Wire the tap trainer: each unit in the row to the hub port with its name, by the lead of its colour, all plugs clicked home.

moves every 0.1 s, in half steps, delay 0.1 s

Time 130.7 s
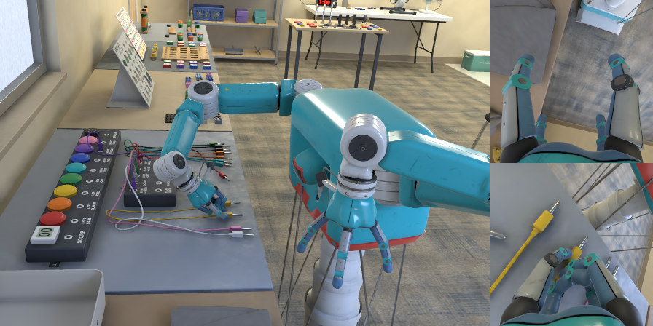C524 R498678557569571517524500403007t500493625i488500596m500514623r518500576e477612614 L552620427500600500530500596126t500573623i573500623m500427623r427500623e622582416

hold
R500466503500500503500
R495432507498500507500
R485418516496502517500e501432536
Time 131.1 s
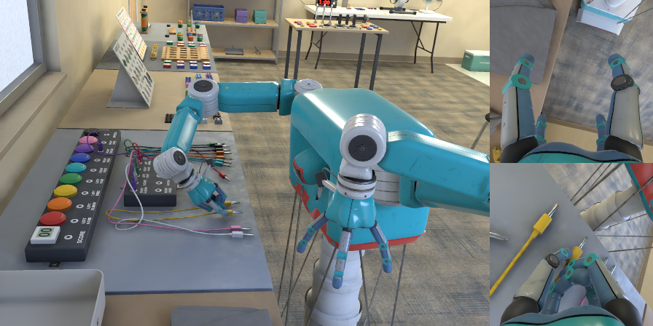C524 R498673558568572517524500403007t500493626i488500596m500514623r518500576e477611614 L552620427500600500530500596126t500573623i573500623m500427623r427500623e622582416

R477424525495504528500e506420545
R471438530493504535500
R466454531494504536500
R463468534495506538500
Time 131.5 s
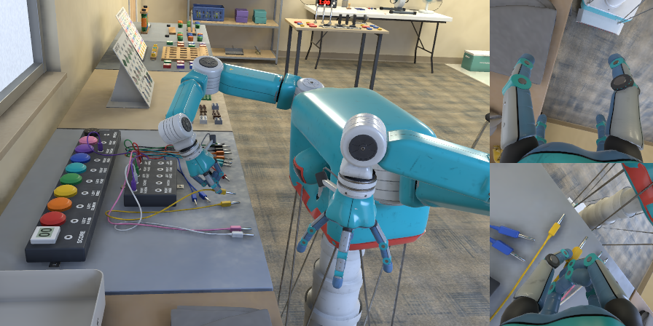C524 R492659563551585512522500402007t500493626i488500596m500514623r518500576e478596624 L552620427500600500530500596126t500573623i573500623m500427623r427500623e622581416

R463472534495506538500
R464472535497506537500
R464472535498506538500
R462474535500506540500
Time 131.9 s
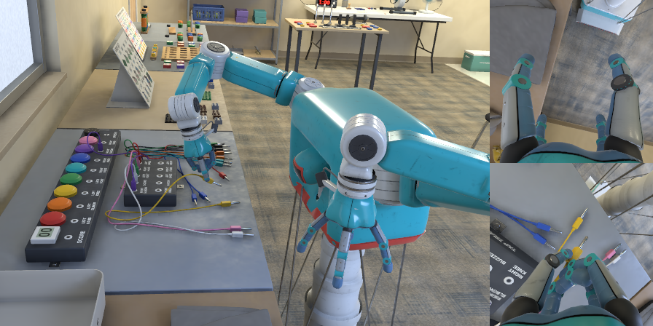C524 R483654570527596507517502401007t500493626i488500596m500514623r518500576e482586634 L552620427500600500530500595126t500573623i573500623m500427623r427500623e622581416

R462474535500506540500
R464474535500506537500e527466535
R465474533501506538500
R463474534501506538500
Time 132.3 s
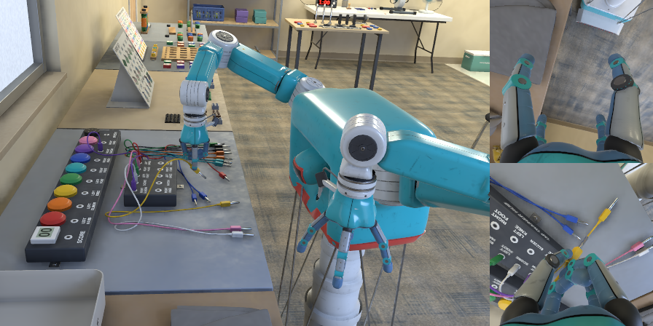C524 R474649577499600505512505401007t500493626i488500596m500514623r518500576e487579643 L552620427500600500530500595126t500573623i573500623m500427623r427500623e622582416

R463474534503506537500
R464476535504506539500
R463476534504506539500
R463476534504508539500
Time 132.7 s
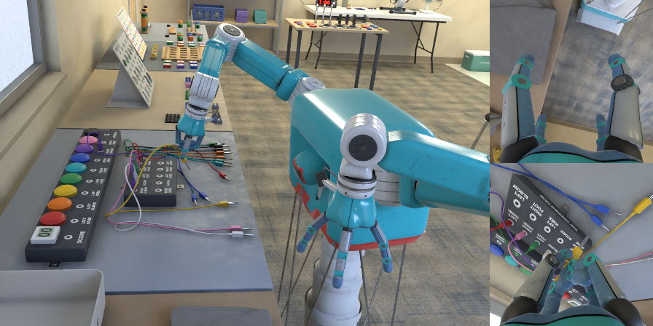C524 R465644584471595507505509401007t500493626i488500596m500514623r518500576e492575649 L552620427500600500530500596126t500573623i573500623m500427623r427500623e622582416

R463476534505508537500
R465478533505508537500
R463482534507508539500
R459500535508508538500
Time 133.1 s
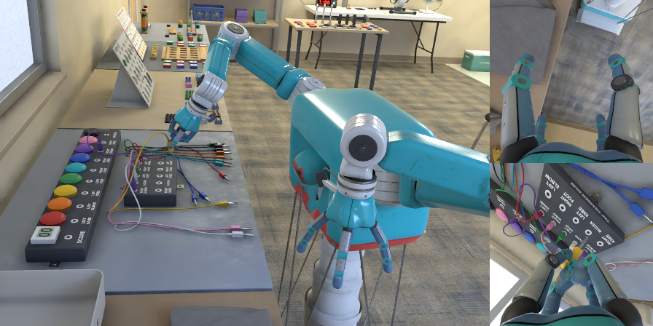C524 R456640591446583512497512401007t500493626i488500596m500514623r518500576e495574653 L552620427500600500530500595126t500573623i573500623m500427623r427500623e622582416

R459524535507508533500
R471554525505506525500e479532491
R489572512e476534487
R504556505501500504500
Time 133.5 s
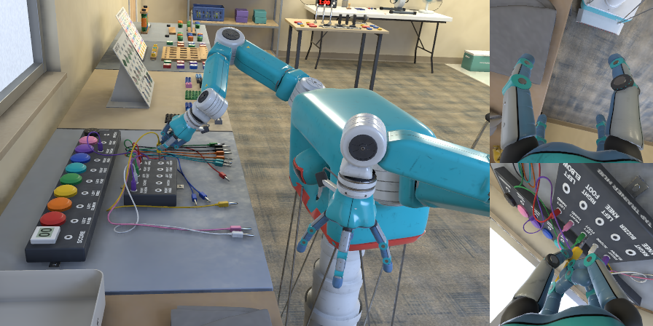C524 R448647597431570518489515402007t500493626i488500596m500514623r518500576e493579654 L552620427500600500530500595126t500573623i573500623m500427623r427500623e622582416

R511530504
R511512504
R507506502
R504502502
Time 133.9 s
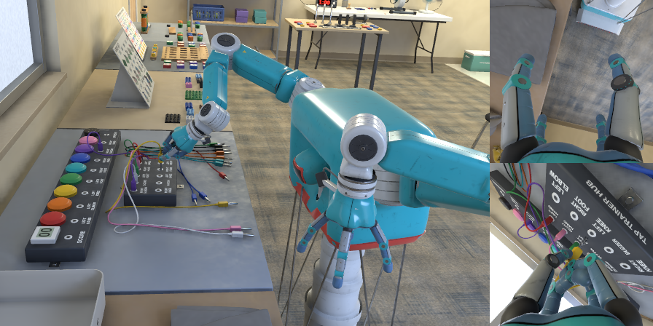C524 R450654598430569518489515402007t500493626i488500596m500514623r518500576e490583652 L552620427500600500530500596126t500573623i573500623m500427623r427500623e622582416

hold
hold
R501504502493500498500
R500512503489500496500
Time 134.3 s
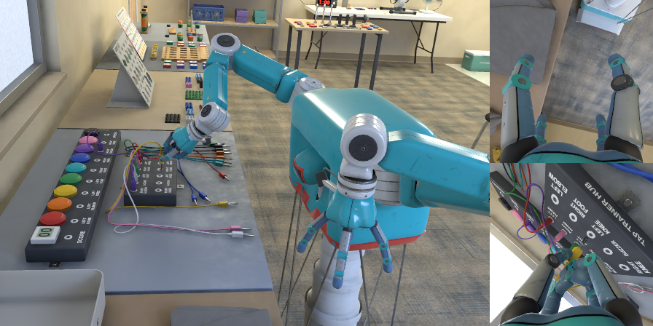C524 R450655598430569518489514402007t500493626i488500596m500514623r518500576e490583652 L552620427500600500530500596126t500573623i573500623m500427623r427500623e622582416

R496514501492500496500
R492510496
R492508496
R493508498
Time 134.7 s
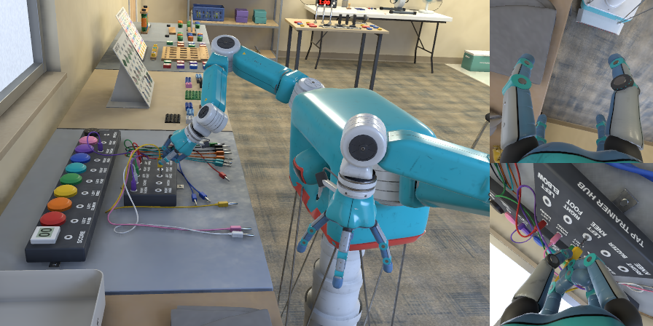C524 R449658598432572514490510401007t500493626i488500596m500514623r518500576e491585654 L552620427500600500530500596126t500573623i573500623m500427623r427500623e622582416

R500510500
R503510500
R503508500
R501504502
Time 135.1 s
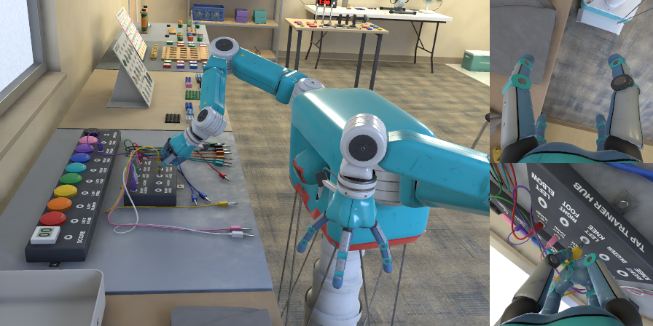C524 R448660598432572514490509401007t500493626i488500596m500514623r518500576e490587654 L552620427500600500530500596126t500573623i573500623m500427623r427500623e622582416

hold
hold
R505506503
R507512505
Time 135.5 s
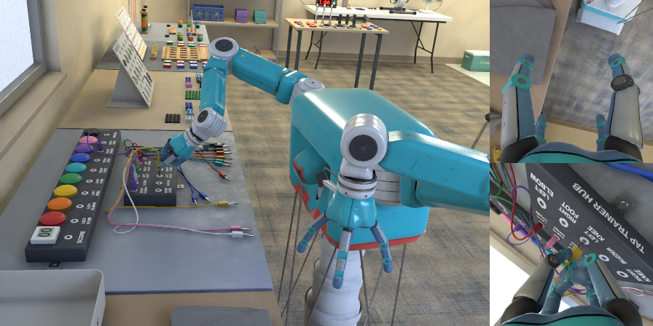C524 R449661598431571514490509401007t500493626i488500596m500514623r518500576e490587654 L552620427500600500530500596126t500573623i573500623m500427623r427500623e622582416

R500514503
R493516501
R493514498
R497516500
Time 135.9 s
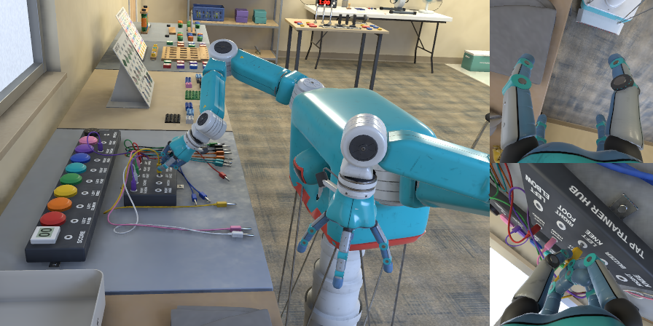C524 R448663598431571514490509401007t500493626i488500596m500514623r518500576e489588653 L552620427500600500530500595126t500573623i573500623m500427623r427500623e622582416

R503522503
R508526506
R508526506
R505520503
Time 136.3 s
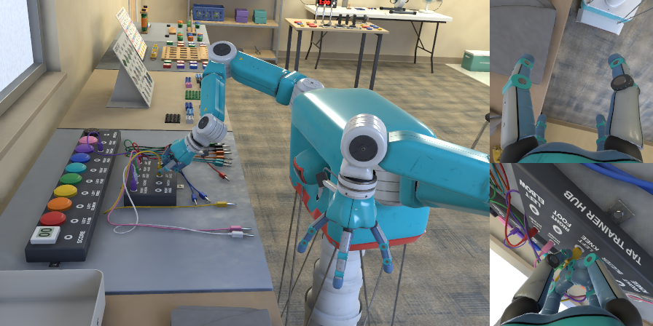C524 R449665598431571514490509401007t500493626i488500596m500514623r518500576e489590653 L552620427500600500530500595126t500573623i573500623m500427623r427500623e622582416

R503520503
R498524501
hold
hold
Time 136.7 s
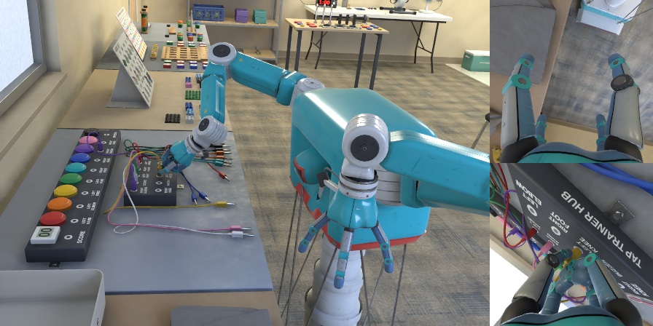C524 R449666598430570514489509401007t500493626i488500596m500513622r518500576e488591653 L553620427500600500530500596126t500573623i573500623m500427623r427500623e622582416

R500514503
R500506503
R500506503
hold
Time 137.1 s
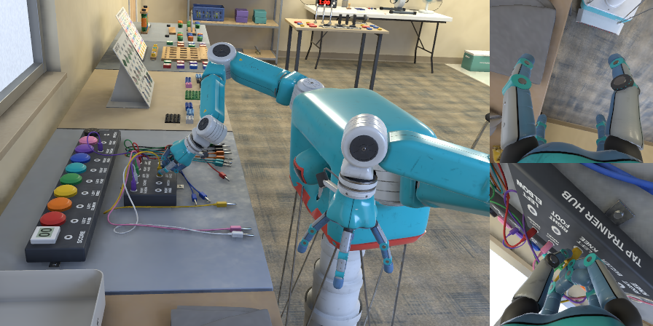C524 R449666598431571514490509401007t500493626i488500596m500514623r518500576e488591653 L552620427500600500530500596126t500573623i573500623m500427623r427500623e622582416

hold
Rt500482505m500503501
Rt500482502m500504501
Rm500506501
Rt500483500m500505501
